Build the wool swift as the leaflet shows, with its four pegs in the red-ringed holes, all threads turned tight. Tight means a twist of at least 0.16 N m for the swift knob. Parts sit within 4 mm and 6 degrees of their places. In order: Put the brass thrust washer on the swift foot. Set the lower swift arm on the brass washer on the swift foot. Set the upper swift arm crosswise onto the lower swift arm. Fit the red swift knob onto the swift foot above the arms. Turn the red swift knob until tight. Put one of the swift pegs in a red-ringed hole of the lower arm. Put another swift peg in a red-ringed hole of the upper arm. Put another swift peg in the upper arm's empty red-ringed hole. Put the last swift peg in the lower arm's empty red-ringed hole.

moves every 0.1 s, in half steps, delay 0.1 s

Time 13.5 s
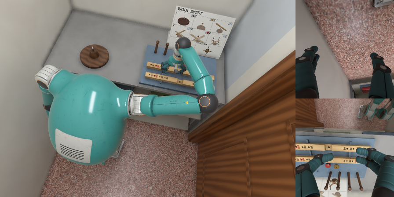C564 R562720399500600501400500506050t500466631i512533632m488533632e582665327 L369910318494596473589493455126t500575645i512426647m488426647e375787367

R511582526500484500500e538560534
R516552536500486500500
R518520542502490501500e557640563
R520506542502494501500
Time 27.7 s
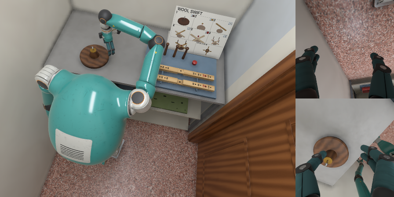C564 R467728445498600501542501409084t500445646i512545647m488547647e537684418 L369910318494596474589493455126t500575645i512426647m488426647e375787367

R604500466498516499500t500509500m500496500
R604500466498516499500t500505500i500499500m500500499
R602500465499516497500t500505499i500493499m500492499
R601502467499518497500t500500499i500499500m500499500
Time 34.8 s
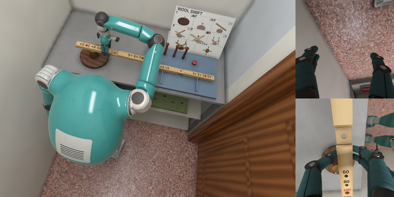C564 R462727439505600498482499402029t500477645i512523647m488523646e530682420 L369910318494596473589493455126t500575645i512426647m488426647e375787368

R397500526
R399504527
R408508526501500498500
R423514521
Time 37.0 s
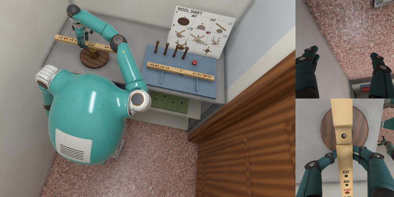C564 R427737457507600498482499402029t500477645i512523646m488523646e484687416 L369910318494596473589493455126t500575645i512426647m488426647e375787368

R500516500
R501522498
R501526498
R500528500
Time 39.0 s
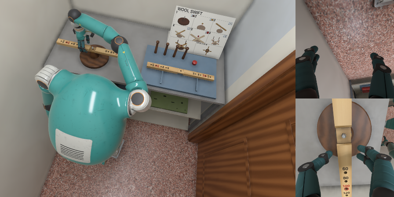C564 R427742457508600498482499402062t500460645i512540647m488538647e485690417 L369910318494596473589493455126t500575645i512426647m488426647e375787368

R520436497
R553452491
R586478484499500502500
R605494484
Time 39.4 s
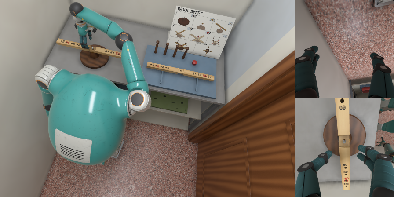C564 R435731455507600498482500402064t500459645i512540647m488540647e491683418 L369910318494596474589493455126t500575645i512426647m488426647e375787368

R609500481499500502500
R607500480
R607500480
R607502480
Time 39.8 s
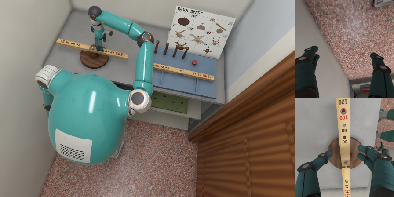C564 R458730451506600499482500402064t500459645i512540647m488540647e519683421 L369910318494596473589493455126t500575645i512426647m488426647e375787367

R607502480499500502500
R606500482
R606500482
R606500482
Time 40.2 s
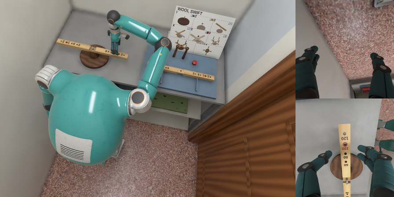C564 R482730447504600500482500402064t500459645i512540647m488540647e543684417 L369910318494596473589493455126t500575645i512426647m488426647e375787367

R606500482497500501500
R606500482499500502500
R604500481e581502437
R604500481e573500434
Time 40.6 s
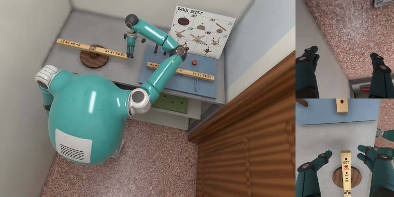C564 R505730443503600500482500402064t500459645i512540647m488540647e563686406 L369910318494596473589493455126t500575645i512426647m488426647e375787367

R606502482e568504430
R605504484499500502500e563508428
R604506483e554508429
R604510483e548506429
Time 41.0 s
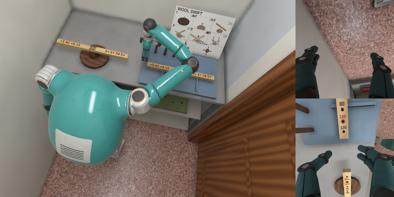C564 R528731439502600499482500402064t500459645i512540647m488540647e578687391 L369910317494596473589493455126t500575645i512426647m488426647e375787367

R604516481500500500500e542506426
R604520483e538508427
R604526483499500502500e530504430
R601528484e524502434
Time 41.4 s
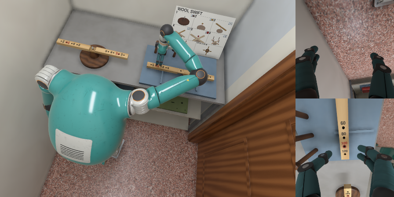C564 R551735435501600499482500402064t500459645i512540647m488540647e588689374 L369910318494596474589493455126t500575645i512426647m488426647e375787367

R599532483502500501500
R589532486
R578528488
R559522491500500500500
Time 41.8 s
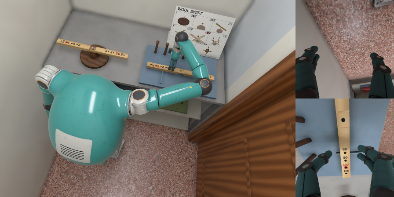C564 R572742432500600500482500402064t500459645i512540647m488540647e592690361 L369910318494596473589493455126t500575645i512426647m488426647e375787368

R542514493
R520508497
hold
hold
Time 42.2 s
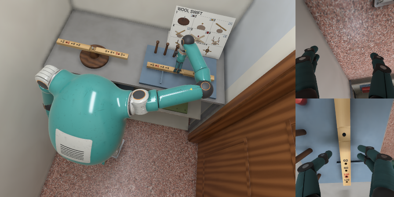C564 R580744430500600500482500402064t500459645i512540647m488540647e593690357 L369910318494596473589493455126t500575645i512426647m488426647e375787368

hold
hold
R498518499t500505500i500495500m500495500
R496538499
R496542499t500505500i500495500m500495500
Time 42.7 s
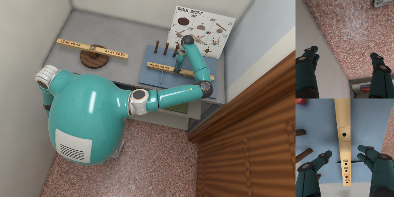C564 R580746430500600500482500402062t500460645i512539647m488539647e593691357 L369910318494596473589493455126t500575645i512426647m488426647e375787368

R498536499499500502500t500505500i500495500m500495500
R498532499t500505500i500495500m500495500
R500526500t500505500i500495500m500495500
R500514500t500505500i500494500m500495500
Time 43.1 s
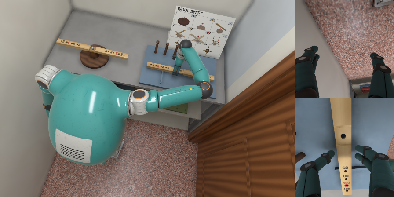C564 R579754430500600499482499402049t500466645i512533647m488533647e594693357 L369910317494596473589493455126t500575645i512426647m488426647e375787368

R500504500t500505500i500494500m500495500
Rt500505500i500494500m500495500
Rt500505500i500494500m500495500
Rt500505500i500494500m500495500
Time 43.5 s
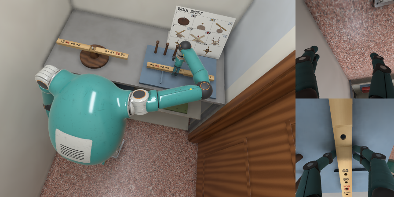C564 R579756430500600499482499402037t500472645i512526647m488527647e594693357 L369910318494596473589493455126t500575645i512426647m488426647e375787368

Rt500499500i500494500m500495500
Rt500502499i500498499m500499499
R500498500t500514495i500490496m500491497
R500486500t500527490i500482493m500483494
R500466500t500533485i500475490m500477491
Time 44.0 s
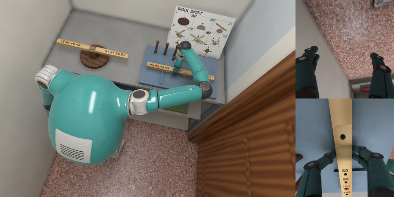C564 R579756430500600499482499402032t500474645i512523647m488523646e594693357 L369910318494596473589493455126t500575645i512426647m488426647e375787368

R501446503
R501428503m500476491
R500414500i500474490
R500404500e493470508
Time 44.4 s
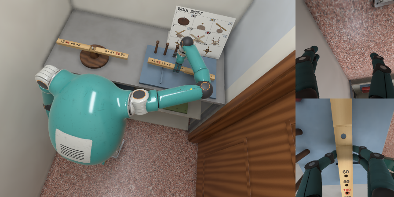C564 R579745430499600499482499402029t500476645i512523647m488523646e593691357 L369910318494596473589493455126t500575645i512426647m488426647e375787368

R499400502499498497500e492472516
R501398503
R501400503
R502400501
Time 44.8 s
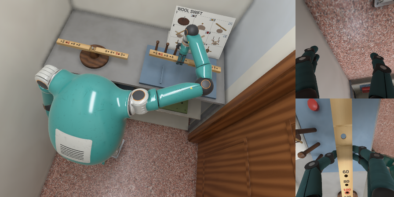C564 R579724430500600499483499401029t500476645i512523647m488523646e592686360 L369910317494596473589493455126t500575645i512426647m488426647e375786367

R500406500e484466524
R499416502e480450512
R500434500501502498500e481450503
R500452500e484458498
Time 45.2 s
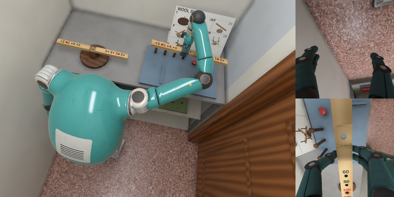C564 R579704431499600499483499401029t500476645i512523647m488523646e588678365 L369910317494596473589493455126t500575645i512426647m488426647e375787367

R500476500e490474498
R500492500
hold
hold
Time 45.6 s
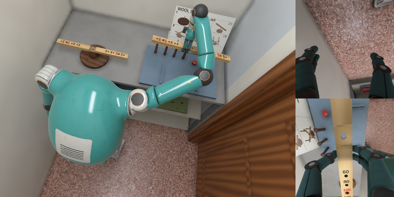C564 R579697431500600500482499402029t500476645i512523647m488523646e586672364 L369910318494596473589493455126t500575645i512426647m488426647e375787367

R479510505500492500500
R455524510500484500500
R436536515498476499500
R431538516498474499500
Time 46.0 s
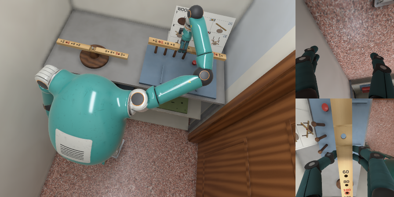C564 R573701432500600499490499400029t500476645i512523647m488523646e586673365 L369910318494596473589493455126t500575645i512426647m488426647e375787367

R439532513500478500500
R453524509500484500500
R474514505500490500500
hold
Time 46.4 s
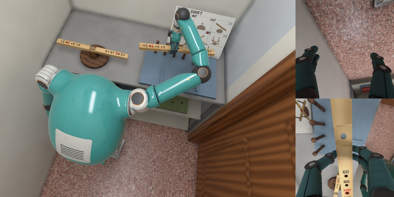C564 R561708435500600499505499400029t500476645i512523647m488523646e585674369 L369910317494596473589493455126t500575645i512426647m488426647e375787367

hold
hold
hold
B500500501
B500500507
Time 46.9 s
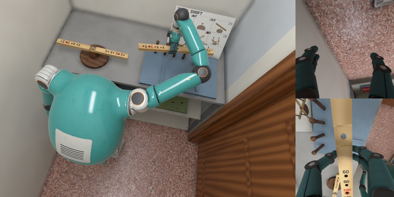C564 R561708435500600499506499400029t500476645i512523647m488523646e585674370 L369910317494596473589493455126t500575645i512426647m488426647e375787367

B500500518
B500500532
B501501544
B501501554
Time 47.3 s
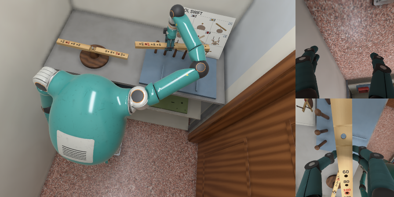C564 R554708442500600499513499401029t500476645i512523647m488523646e584674376 L370910312496596473592493461126t500575645i512426647m488426647e374787363

B501501563
B500502570
B500502573
B501501575
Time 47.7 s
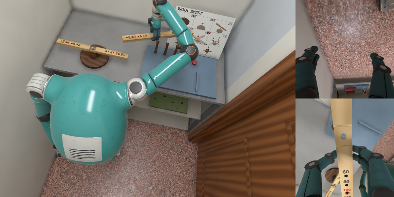C564 R531708461500600499532499405029t500476645i512523647m488523646e573674401 L376909297501596473598493480126t500575645i512426647m488426647e370787349

B501501574
B501501570
B501501564
B501501557
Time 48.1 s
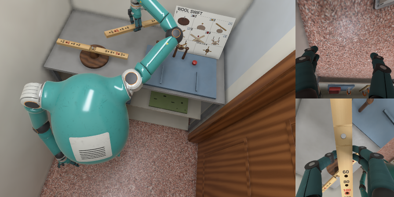C564 R501708475501600499552499415029t500476645i512523647m488523646e556674427 L387910281507596474600493502126t500575645i512426647m488426647e369787330

B500501547
B500501536
R501498498502500501500 B500501523
B500500510
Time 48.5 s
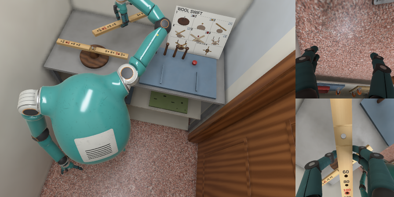C564 R482708481501600499563499422029t500476645i512523647m488523646e541674441 L394910273511596475599493515126t500575645i512426647m488426647e371787318

hold
hold
hold
hold
